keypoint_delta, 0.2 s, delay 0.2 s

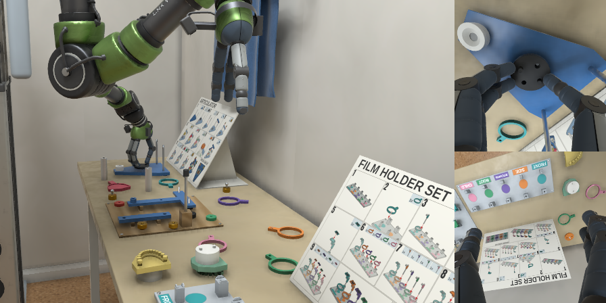R 9 89 803, -1 100 0, -21 -1 98, 126, tips 0 -75 146, 12 74 147, -12 74 147. L -307 443 1787, -1 100 0, 63 0 78, 36, tips 0 26 145, 12 -27 147, -12 -27 147. Base. Camera 481, 1 22 98, 100 -3 0

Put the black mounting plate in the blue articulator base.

R500500500500500500500500500t500500500i500500500m500500500 L500507500491499488509499511t500491498i500507499m500507498 B500500500
